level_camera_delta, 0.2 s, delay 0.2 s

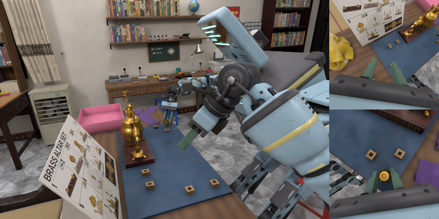R -8 490 1125, -24 85 -46, -88 0 47, 32. L 47 258 459, -51 82 28, 47 0 88, 40. Base. Camera 533, -2 34 94, 100 5 0

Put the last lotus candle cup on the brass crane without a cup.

R500492500500500500468 L500500500 B500500500
